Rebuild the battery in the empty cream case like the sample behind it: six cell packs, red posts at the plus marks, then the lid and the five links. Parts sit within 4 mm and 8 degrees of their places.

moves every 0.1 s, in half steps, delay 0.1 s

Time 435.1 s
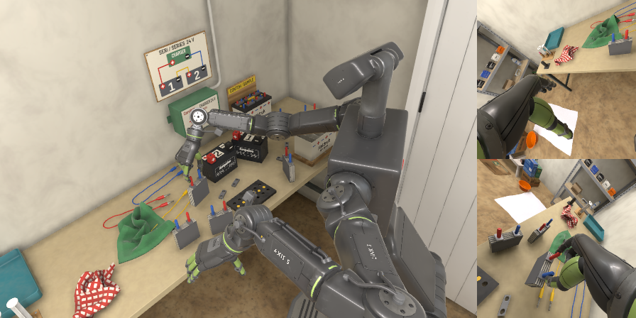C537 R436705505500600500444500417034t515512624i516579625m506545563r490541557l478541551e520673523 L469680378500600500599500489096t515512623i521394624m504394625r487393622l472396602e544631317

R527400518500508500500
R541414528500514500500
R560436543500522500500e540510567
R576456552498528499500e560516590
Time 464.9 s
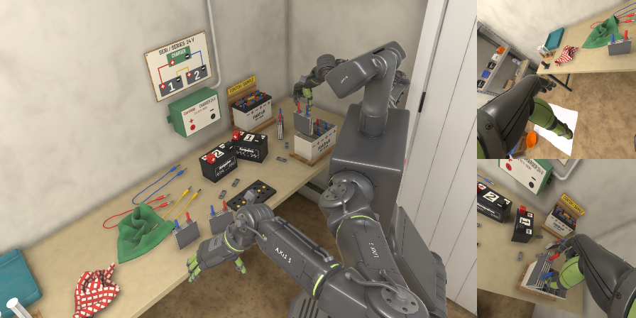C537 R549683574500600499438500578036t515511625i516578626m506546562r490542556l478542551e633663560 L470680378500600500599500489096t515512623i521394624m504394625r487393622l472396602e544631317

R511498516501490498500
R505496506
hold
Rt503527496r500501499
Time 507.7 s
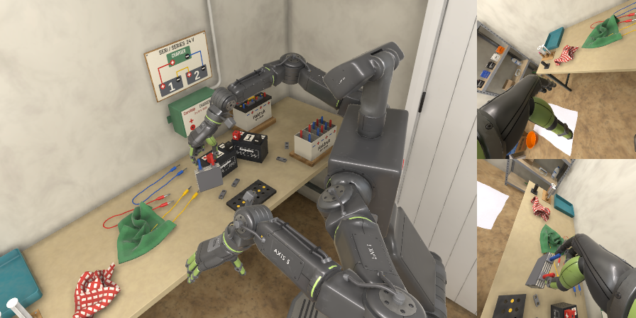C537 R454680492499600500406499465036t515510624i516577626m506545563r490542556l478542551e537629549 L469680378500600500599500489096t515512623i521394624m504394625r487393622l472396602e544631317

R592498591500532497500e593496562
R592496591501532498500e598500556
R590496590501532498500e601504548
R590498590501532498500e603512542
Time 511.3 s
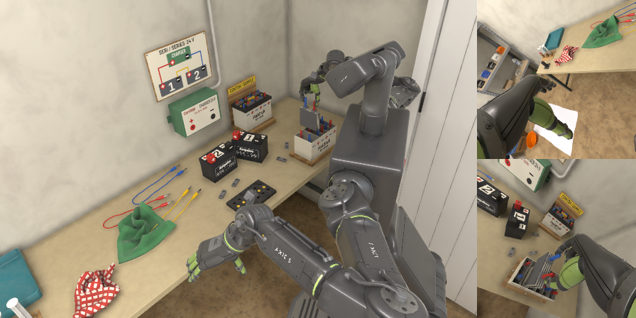C537 R556684582500600500433500575036t516510624i516577626m506545563r490543556l478542551e641668553 L470680378500600500599500489096t515512623i521394624m504394625r487393622l472396602e544631317

R498528499
R501534498e510512487
R501532498e508512489
R498522499e509508492
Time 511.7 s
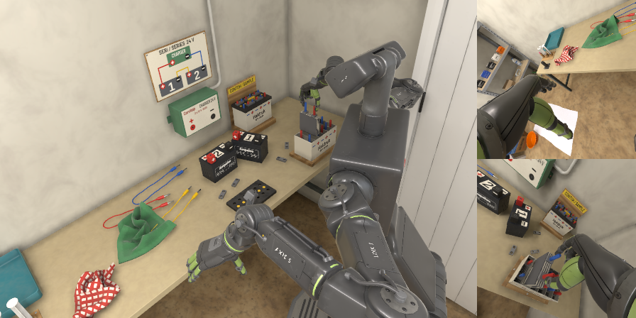C537 R556691582500600500433500574036t515510624i516577626m506545563r490543556l478542551e643669551 L470680378500600500599500489096t515512623i521394624m504394625r487393622l472396602e544631317

R498512499
R497502498
hold
hold
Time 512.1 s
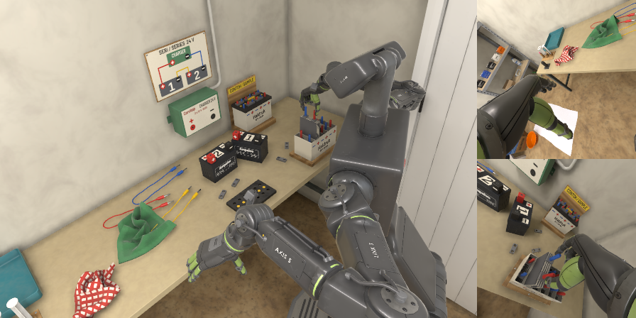C537 R556695582500600500433500574036t515510624i516577626m506545563r490543556l478542551e644670549 L470680378500600500599500489096t515512623i521394624m504394625r487393622l472396602e544631317

hold
R498506499
R498522499
R498544499
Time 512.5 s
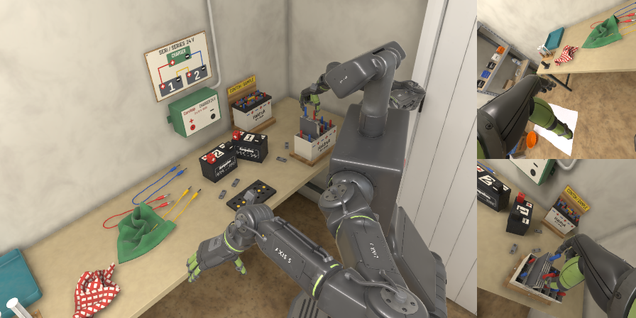C537 R556696582500600500433500574036t515510624i516577626m506545563r490543556l478542551e645670549 L470680378500600500599500489096t515512623i521394624m504394625r487393622l472396602e544631317

R498562499e511510486
R498576499e508512486
R498578499e506510489
R498566499e505504494
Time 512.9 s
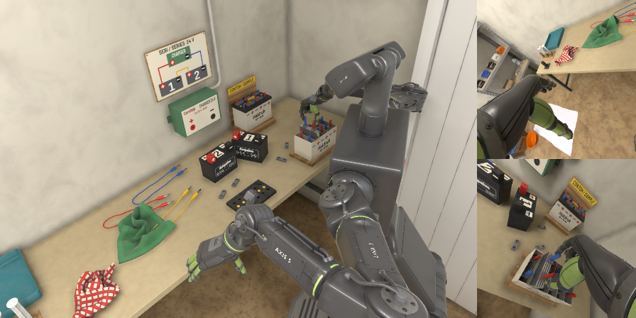C537 R556710582500600500433500574036t515510624i516577626m506545563r490543556l478542551e647672547 L470680378500600500599500489096t515512623i521394624m504394625r487393622l472396602e544631317

R498550499e502504497
R498526499e500504497
R498508499
hold
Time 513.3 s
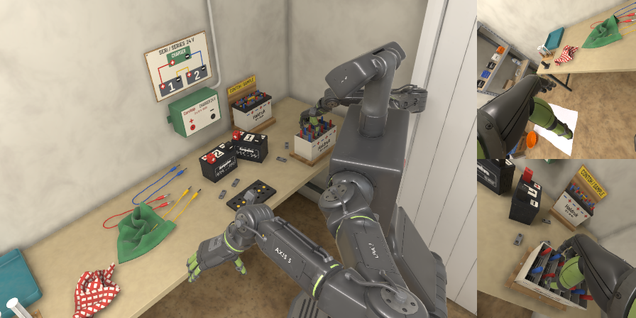C537 R556722582500600500433500574036t515510624i516577626m506545563r490543556l478542551e647673546 L470680378500600500599500489096t515512623i521394624m504394625r487393622l472396602e544631317

Rt502526496
hold
hold
R501500498t501513499i501487498
Rt499500500i500500501
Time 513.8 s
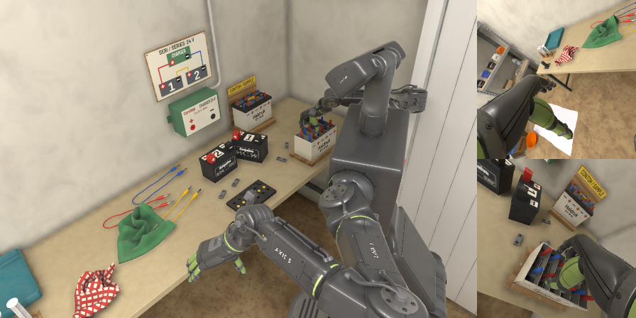C537 R556722582499600500433499574036t515510624i516577626m506545563r490543556l478542551e647673546 L470680378500600500599500489096t515512623i521394624m504394625r487393622l472396602e544631317

R500498497t500498500i500502500
R498496499t500496500i500503500
Rt500492500i500509499m500499503r500499502l500499501
R500496500t501496500i500509499m500499506r500497503l500500503
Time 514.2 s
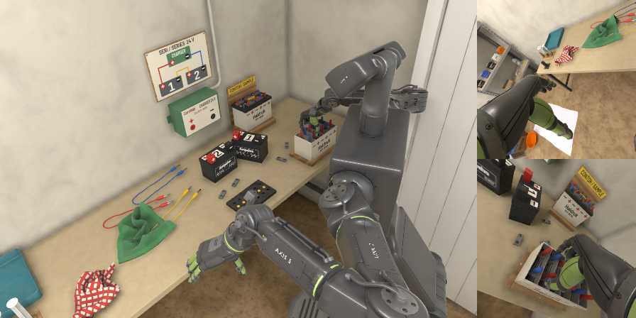C537 R556721582499600500433499574041t514507624i515581626m506545563r490543556l478542551e647673545 L470680378500600500599500489096t515512623i521394624m504394625r487393622l472396602e544631317

R500492500t501499500i500506500m500500506r500498506l500499504
R499484502i500501500m500500506r500499504
R497472500t500501500m500499505l501497504
R496460499t500501500m500499504r500500502l501498503
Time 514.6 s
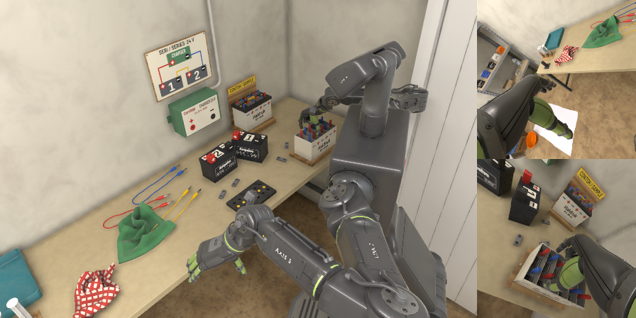C537 R556719582500600500433500574047t515504624i515589625m506544571r490540561l478540555e647672546 L470680378500600500599500489096t515512623i521394624m504394625r487393622l472396602e544631317

R488452496r500500502l501499503e492496511
R478450489r500500502e482494521
R458456479m500500501r500500502e470484537
R438466469r500500502l500500501e452470554
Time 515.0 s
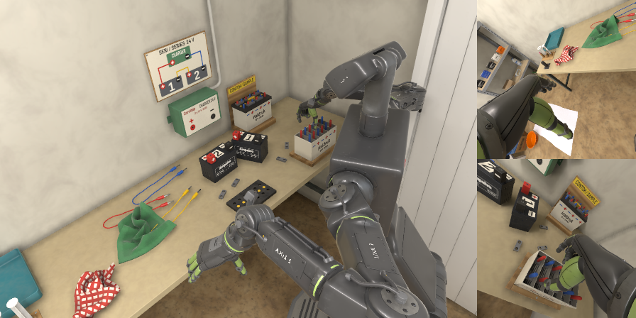C537 R553709580500600500433499574046t515505624i515588625m506543574r490540564l479539559e645671548 L470680378500600500599500489096t515512623i521394624m504394625r487393622l472396602e544631317

R415478457r500500502
R401490446
R393496435
R392498427500498500500
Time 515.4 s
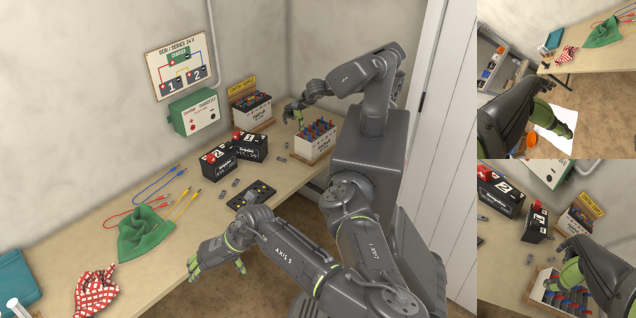C537 R535705570500600500433500574046t515505624i515588625m506543574r490540566l479539560e630660562 L470680378500600500599500489096t515512623i521394624m504394625r487393622l472396602e544631317

R398500419e348420546
R405498409e347440528
R413498400e343452510
R418498396e342458492
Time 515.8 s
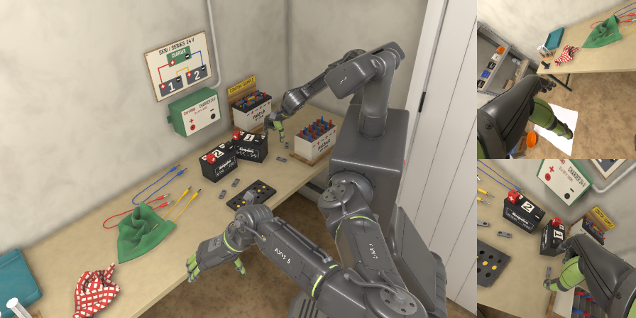C537 R513705551500600500432500573046t515505624i515588625m506543574r490540566l479539560e599643573 L469680378500600500599500489096t515512623i521394624m504394625r487393622l472396602e544631317

R421498396e345462474
R424500398
R431510406500498500500
R442524417
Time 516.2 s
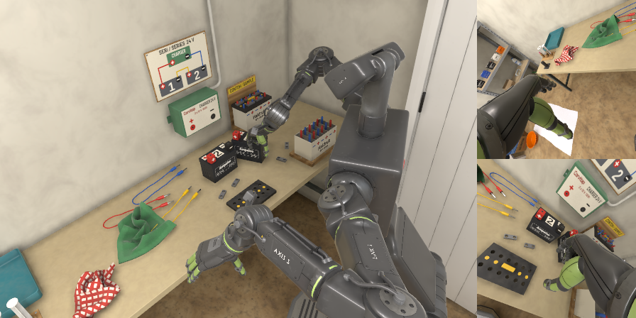C537 R496706529500600500432500573046t515505624i515588625m506543574r490540566l479539560e565636568 L469680378500600500599500489096t515512623i521394624m504394625r487393622l472396602e544631317

R457546438e412520454
R470564457e433532463
R485584476e455548477
R496596492e471556486
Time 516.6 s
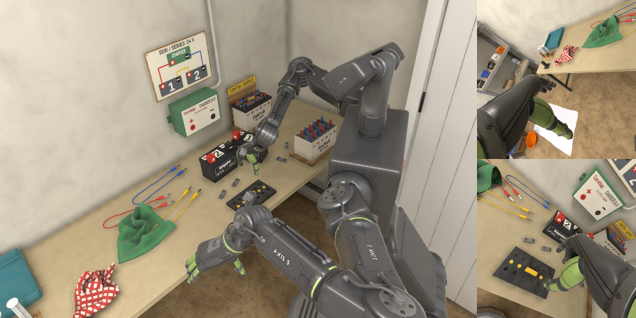C537 R487718516501600500432500573046t515505624i515588625m506543574r490540566l479539560e545640558 L469680378500600500599500489096t515512623i521394624m504394625r487393622l472396602e544631317

R501590498
R503572502
R504550501
R503530500
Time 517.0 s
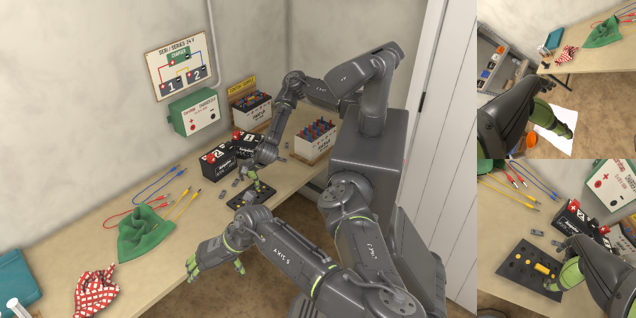C537 R487736516501600500432501573046t515505624i515588625m506543574r490540566l479539560e540651556 L469680378500600500599500489096t515512623i521394624m504394625r487393622l472396602e544631317

R502514501
R503502502
hold
hold
hold
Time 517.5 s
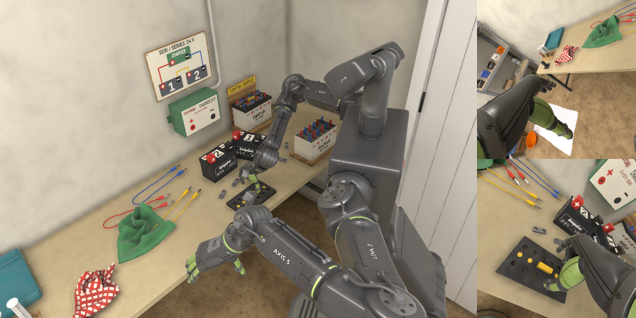C537 R487739516500600500432500573046t515505624i515588625m506543574r490540566l479539560e540655555 L469680378500600500599500489096t515512623i521394624m504394625r487393622l472396602e544631317

hold
R503498502
R505498504
R505498504
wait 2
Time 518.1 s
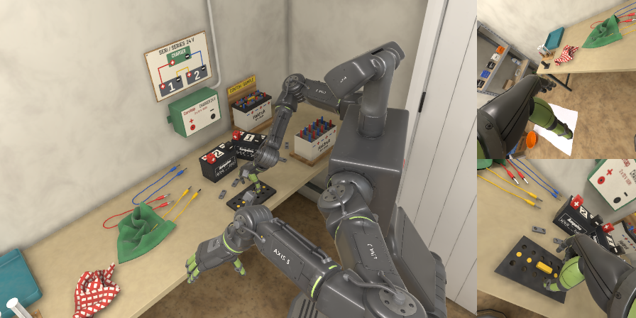C537 R487739516500600500432500573046t515505624i515588625m506543574r490540566l479539560e540654556 L469680378500600500599500489096t515512623i521394624m504394625r487393622l472396602e544631317

R503504500t500502500i500497500
R501512498t500504500i500495500
R502522497t500504500i500495500e490512490
R502530497t500504500i500495500e488512489
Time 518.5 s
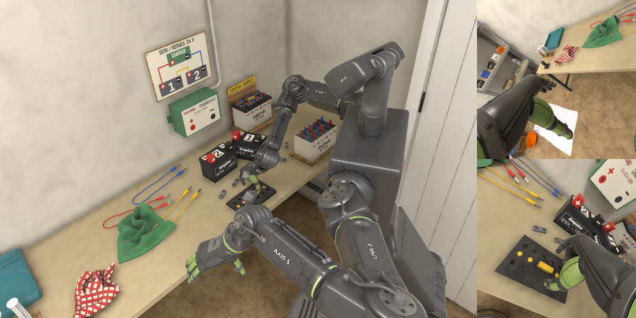C537 R487740516500600500431500573041t515508624i515584625m506543574r490540566l479539560e540655555 L469680378500600500599500489096t515512623i521394624m504394625r487393622l472396602e544631317

R500530497t500504500i500495500e493520492
R501528498t500504500i500495500e496520495
R503522500t500504500i500495500
R503512500t500503500i500495500
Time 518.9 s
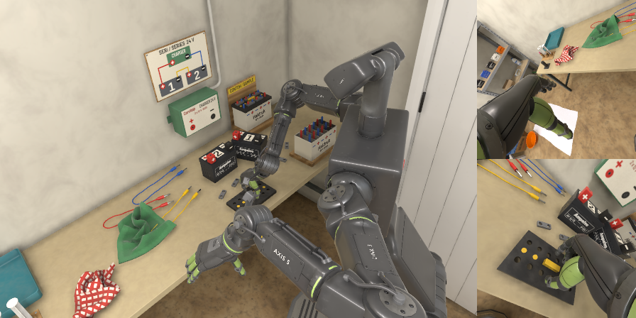C537 R487747515501600500432500573034t515512624i515578625m506543574r490540566l479539560e538659553 L469680378500600500599500489096t515512623i521394624m504394625r487393622l472396602e544631317

R503504500t500504500i500495500
R502500501t500504500i500495500
Rt500504500i500495500
Rt500504500i500495500
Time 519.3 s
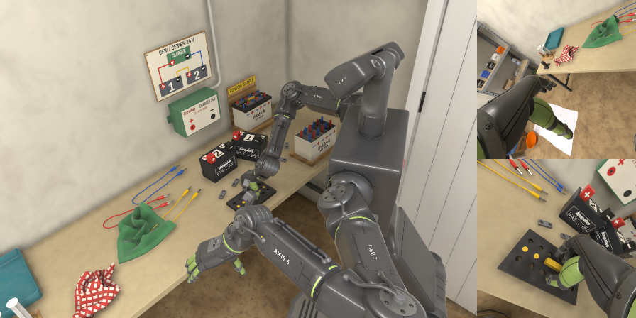C537 R487748515500600500432500573026t515517624i515572625m506543574r490540566l479539560e538660553 L469680378500600500599500489096t515512623i521394624m504394625r487393622l472396602e544631317

Rt500505500i500495500
Rt500505500i500495500
Rt500505500i500495500
Rt500505500i500495500
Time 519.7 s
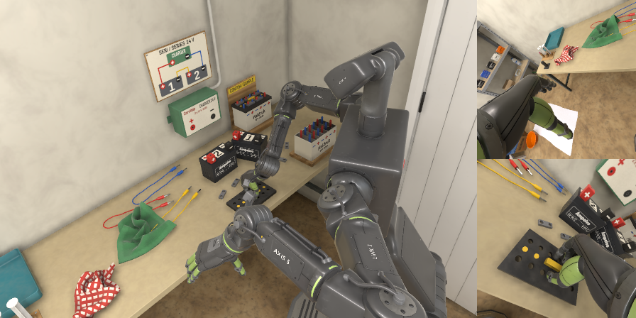C537 R487748515500600500432500573018t515522625i516566626m506543574r490540566l479539560e538660553 L469680378500600500599500489096t515512623i521394624m504394625r487393622l472396602e544631317

Rt500505500i500495500
Rt500505500i500495500
Rt500505500i500495500
Rt500505500i501494500
